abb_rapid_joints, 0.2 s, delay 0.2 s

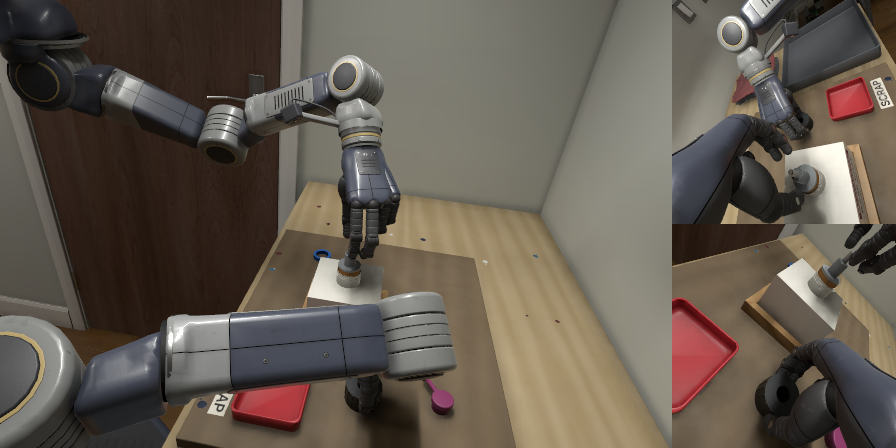R joints 32 75 -77 44 106 -79 -78, 605 -197 40, 0 0 -100, 10 99 0, 41, tips 16 18 124, 24 75 125, 6 74 125, -10 43 56, -22 41 51. L joints 0 75 -37 51 67 -89 -43, 592 -39 175, 0 0 -100, -17 99 0, 42, tips 15 -18 124, 24 -75 125, 6 -76 125, -10 -40 66, -21 -39 60. Torso joints 515. Base. Camera 500 -583 514, 10 86 -49, 99 -7 8
T_ROB_R: MoveAbsJ [32.2,75.0,-76.8,43.5,106.3,-79.0,-78.5], vmax, fine, tool0;
T_ROB_R: g_MoveTo 41.0;
T_ROB_R: Set_thumb [15.6,18.4,124.3];
T_ROB_R: Set_index [23.8,75.0,125.2];
T_ROB_R: Set_middle [6.1,73.9,125.1];
T_ROB_R: Set_ring [-10.1,43.2,55.9];
T_ROB_R: Set_little [-21.7,41.5,51.0];
T_ROB_L: MoveAbsJ [0.2,74.5,-36.7,51.2,66.9,-89.4,-43.1], vmax, fine, tool0;
T_ROB_L: g_MoveTo 42.2;
T_ROB_L: Set_thumb [15.2,-18.4,124.4];
T_ROB_L: Set_index [23.7,-75.5,125.4];
T_ROB_L: Set_middle [6.1,-75.6,125.0];
T_ROB_L: Set_ring [-10.0,-40.0,65.6];
T_ROB_L: Set_little [-21.5,-39.0,60.1];
Set_torso [514.6];
Set_base [0.0,0.0,0.0];

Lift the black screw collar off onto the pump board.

T_ROB_R: MoveAbsJ [32.2,75.2,-76.8,43.6,106.3,-79.0,-78.2], vmax, fine, tool0;
T_ROB_R: g_MoveTo 27.5;
T_ROB_R: Set_thumb [15.6,19.4,124.3];
T_ROB_R: Set_index [23.8,74.0,125.2];
T_ROB_R: Set_middle [6.1,72.9,125.1];
T_ROB_R: Set_ring [-10.2,43.5,55.6];
T_ROB_R: Set_little [-21.3,41.5,51.0];
T_ROB_L: MoveAbsJ [0.5,73.2,-36.9,51.8,66.5,-88.8,-43.6], vmax, fine, tool0;
T_ROB_L: g_MoveTo 32.9;
T_ROB_L: Set_thumb [15.2,-23.4,124.4];
T_ROB_L: Set_index [23.7,-70.5,125.4];
T_ROB_L: Set_middle [6.1,-71.6,125.0];
T_ROB_L: Set_ring [-10.0,-40.1,65.4];
T_ROB_L: Set_little [-21.2,-39.0,60.3];
Set_base [0.0,0.1,0.0];
